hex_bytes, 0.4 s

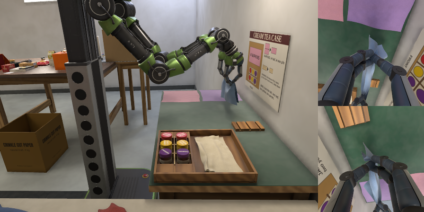R 362 300 1089, 0 100 -1, -98 0 17, 0, tips 0 1 144, 12 9 146, -12 3 146. L 374 301 1264, 0 100 -1, 100 0 1, 0, tips 0 8 146, 12 -3 147, -12 -1 146. Base. Camera 487, -2 35 93, 100 5 0

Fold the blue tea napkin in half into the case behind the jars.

8008017FF800800800FFF8008008008008008008008008008017FF800800800800FF18008008008008008008008008008005CB804
